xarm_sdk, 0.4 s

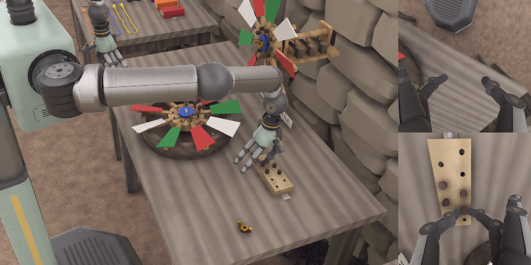R 634 -338 51, -7 1 -100, -99 13 7, 9, tips 0 -15 144, 23 88 141, 0 11 146, -23 90 140. L 362 321 142, 1 -6 -100, -24 97 -6, 65, tips 0 42 145, 23 -103 129, 0 -41 146, -23 -102 129. Base. Camera -103 -1148 1049, 40 66 -63, 86 -51 1
right.set_servo_cartesian([634.1, -338.3, 50.5, 176.2, 0.0, -97.3])
right.set_gripper_position(60)
right.move_thumb(0.0, -15.3, 144.3)
right.move_index(23.0, 88.0, 140.6)
right.move_middle(0.0, 11.3, 146.5)
right.move_ring(-23.0, 89.6, 139.5)
left.set_servo_cartesian([362.0, 321.5, 141.8, -176.4, -0.5, -166.1])
left.set_gripper_position(440)
left.move_thumb(0.0, 42.2, 144.8)
left.move_index(23.0, -102.8, 129.0)
left.move_middle(0.0, -40.7, 146.5)
left.move_ring(-23.0, -102.3, 129.2)
base.move(0.0, 0.0, 0.0)

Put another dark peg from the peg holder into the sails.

right.set_servo_cartesian([626.2, -322.0, 104.3, 176.2, 0.0, -97.1])
right.set_gripper_position(0)
right.move_thumb(0.0, -8.2, 141.2)
right.move_index(23.0, 88.8, 139.9)
right.move_middle(0.0, -2.5, 140.6)
right.move_ring(-23.0, 83.4, 143.1)
left.set_servo_cartesian([361.9, 321.3, 142.0, -176.4, -0.5, -166.1])
left.set_gripper_position(442)
left.move_thumb(0.0, 41.7, 144.7)
left.move_index(23.0, -102.8, 129.1)
left.move_middle(0.0, -41.0, 146.5)
left.move_ring(-23.0, -102.0, 129.7)
base.move(0.0, 0.1, 0.0)
